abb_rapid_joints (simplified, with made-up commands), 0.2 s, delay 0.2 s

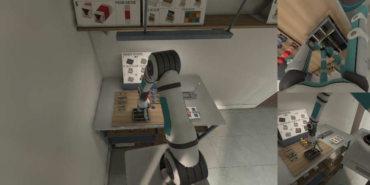R joints -6 45 110 -1 25 -70, 539 44 103, -1 -1 -100, 22 97 -1, 14, tips 0 -14 147, 105 -34 136, 10 13 147, -9 12 147, -107 -35 135. Torso joints 869. Base. Camera 18 174 961, 63 -11 -76, -17 -99 0
MoveAbsJ [-5.5,45.3,110.2,-1.5,24.8,-70.2], v10, fine, tool0;
g_MoveTo 14.2;
Set_thumb [0.0,-13.9,146.6];
Set_index [104.9,-33.9,136.2];
Set_middle [10.2,13.3,146.7];
Set_ring [-8.8,11.8,146.7];
Set_little [-106.5,-34.7,134.9];
Set_torso [868.8];
Set_base [0.0,0.0,0.0];

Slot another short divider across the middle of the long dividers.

MoveAbsJ [-11.0,49.5,97.8,-0.5,32.8,-37.1], v300, fine, tool0;
g_MoveTo 15.4;
Set_thumb [0.0,-15.7,146.6];
Set_index [112.9,-36.9,129.2];
Set_middle [8.6,12.5,146.8];
Set_ring [-9.2,12.7,146.7];
Set_little [-112.5,-36.4,129.3];
Set_base [0.1,0.0,0.0];
